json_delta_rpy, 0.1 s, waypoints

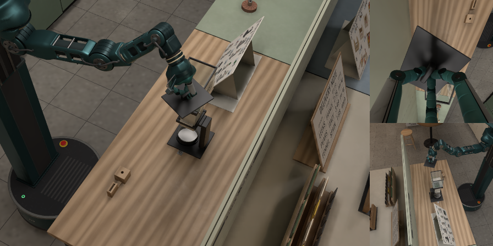R 722 67 519, 16 11 -98, -88 46 -9, 7, tips 0 -21 153, 6 4 148, -7 4 147. Base. Camera 1093 -861 1733, -21 54 -81, 90 43 5

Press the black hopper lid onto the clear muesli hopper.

{"arm": {"position": {"x": -9.8, "y": 71.4, "z": 2.5}, "rotation": {"roll": -0.3, "pitch": -1.0, "yaw": 13.0}, "grip": 0.17, "thumb": {"thumb_x": 0.0, "thumb_y": 35.9, "thumb_z": -23.4}, "index": {"index_x": -26.0, "index_y": -17.0, "index_z": -25.0}, "middle": {"middle_x": 26.0, "middle_y": -17.0, "middle_z": -25.0}}}
